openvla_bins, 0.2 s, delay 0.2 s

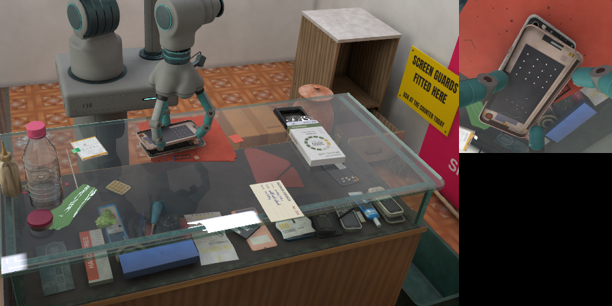R -129 -56 1261, -8 82 56, 52 52 -68, 90, tips 0 -47 180, 50 30 179, -49 31 179. Camera 734, 7 -82 -57

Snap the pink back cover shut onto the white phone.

128 133 132 128 128 128 103 128 128 128 128 128 128 128 128 128
